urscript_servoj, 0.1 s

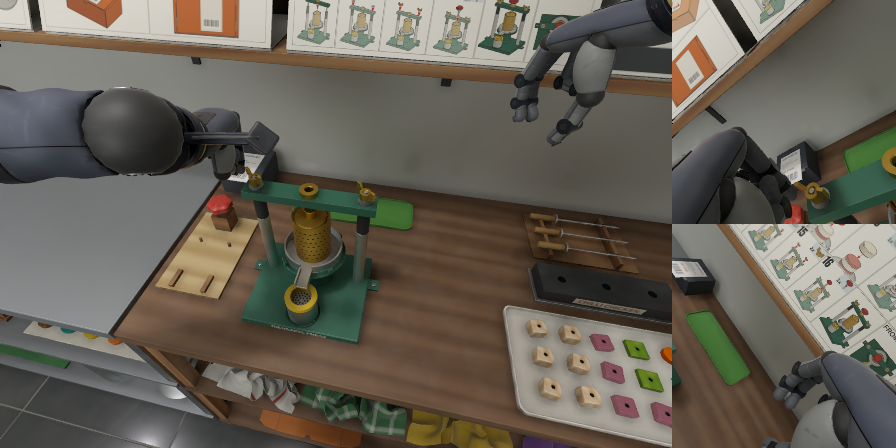R joints 112 54 -77 110 -90 85 -141, 500 -191 381, 0 0 -100, 94 34 0, 37, tips 15 21 125, 24 73 125, 6 72 125, -10 40 66, -21 39 60. L joints 119 58 -108 133 51 -76 86, 512 204 271, 30 2 -95, -95 -8 -30, 0, tips 21 -44 80, 17 -48 125, 6 -44 74, -10 -40 66, -23 -39 59. Torso joints 642. Base. Camera 129 9 573, 68 8 -73, 11 -99 0
servoj([1.9543, 0.9482, -1.3402, 1.9242, -1.5671, 1.4841, -2.4610]) # right
rq_move(157) # right
set_thumb([0.015, 0.021, 0.125]) # right
set_index([0.024, 0.073, 0.125]) # right
set_middle([0.006, 0.072, 0.125]) # right
set_ring([-0.010, 0.040, 0.066]) # right
set_little([-0.021, 0.039, 0.060]) # right
servoj([2.0689, 1.0150, -1.8812, 2.3258, 0.8850, -1.3310, 1.5062]) # left
rq_move(255) # left
set_thumb([0.021, -0.044, 0.080]) # left
set_index([0.017, -0.048, 0.125]) # left
set_middle([0.006, -0.044, 0.074]) # left
set_ring([-0.010, -0.040, 0.066]) # left
set_little([-0.023, -0.039, 0.059]) # left
set_torso([0.642])
set_base([0.000, 0.000, 0.0000])

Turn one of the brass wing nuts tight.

set_middle([0.006, 0.072, 0.126]) # right
servoj([2.0334, 1.0124, -1.8940, 2.3324, 0.8374, -1.3253, 1.5307]) # left
set_base([0.000, 0.000, -0.0004])
